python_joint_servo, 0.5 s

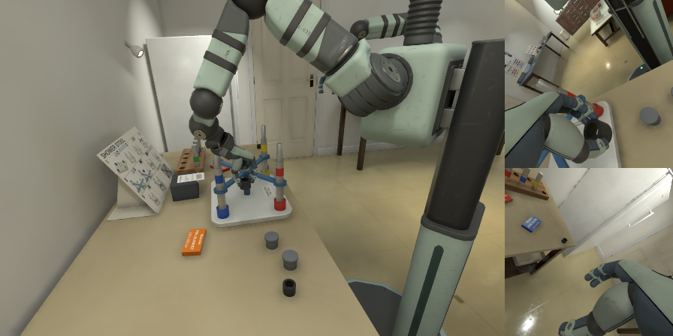R joints 157 53 39 119 67 1 -20, 476 -320 381, -1 0 -100, 97 -26 -1, 64, tips 12 0 105, 20 77 105, 5 77 106, -9 34 55. L joints 141 28 -40 113 -40 -46 -121, 323 354 217, -1 0 -100, 10 100 0, 26, tips 12 -21 104, 20 -58 105, 6 -59 105, -8 -36 47. Torso joints 753. Base. Camera -149 755 521, 68 -62 -40, -69 -72 -5
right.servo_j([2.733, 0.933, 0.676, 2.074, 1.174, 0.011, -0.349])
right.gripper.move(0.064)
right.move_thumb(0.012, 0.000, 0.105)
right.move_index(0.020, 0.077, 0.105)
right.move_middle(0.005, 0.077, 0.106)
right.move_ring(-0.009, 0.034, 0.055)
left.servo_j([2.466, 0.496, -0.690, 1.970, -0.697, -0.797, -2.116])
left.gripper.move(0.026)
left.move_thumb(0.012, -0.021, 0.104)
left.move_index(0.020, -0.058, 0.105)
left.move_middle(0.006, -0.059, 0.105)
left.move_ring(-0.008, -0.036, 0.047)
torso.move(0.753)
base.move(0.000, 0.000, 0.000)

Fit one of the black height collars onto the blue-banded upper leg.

right.servo_j([2.738, 0.934, 0.677, 2.073, 1.177, 0.006, -0.352])
right.gripper.move(0.065)
right.move_thumb(0.013, 0.000, 0.105)
right.move_middle(0.005, 0.078, 0.105)
left.servo_j([2.489, 0.480, -0.647, 1.909, -0.706, -0.874, -2.059])
left.gripper.move(0.011)
left.move_thumb(0.013, -0.030, 0.101)
left.move_index(0.019, -0.054, 0.104)
left.move_middle(0.005, -0.054, 0.103)
